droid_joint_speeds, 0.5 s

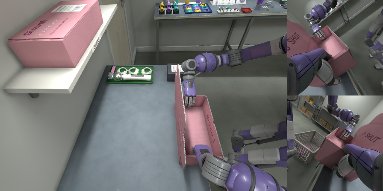R joints 75 14 -56 72 90 -79 -74, 459 62 826, -7 16 -98, -41 89 18, 3, tips 15 43 119, 22 61 124, 5 62 124, -13 62 121. L joints 3 45 32 111 84 -90 -67, 311 379 837, -1 4 -100, -41 91 4, 37, tips 15 -20 124, 21 -72 126, 4 -72 125, -13 -73 122. Torso joints 427. Base. Camera 374 705 1552, 37 -58 -73, -88 -48 -6

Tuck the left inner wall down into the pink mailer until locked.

[0.00, 0.00, 0.00, 0.00, 0.00, 0.00, 0.00, 1.00, 0.000, 0.000, 0.000, 0.000, 0.000, 0.000, 0.000, 0.000, 0.000, 0.000, 0.000, 0.000, 0.00, -0.02, 0.04, -0.06, 0.07, -0.02, -0.06, 0.73, 0.001, -0.013, -0.001, 0.000, 0.011, -0.001, 0.000, 0.010, 0.000, 0.000, 0.015, 0.000, 0.000, 0.000, 0.000, 0.000]
